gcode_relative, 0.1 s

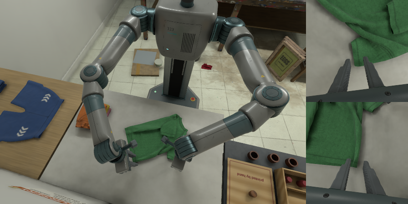R 747 -93 49, -13 23 -96, 87 50 0, 33. L 686 116 40, -5 -1 -100, -99 16 5, 34. Base. Camera 882 56 875, -50 -15 -85, -25 97 -2

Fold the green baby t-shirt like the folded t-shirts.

T1 G91 G1 X0.1 Y0.2 Z-6.8
T2 G91 G1 X0.1 Y-0.3 Z-5.0
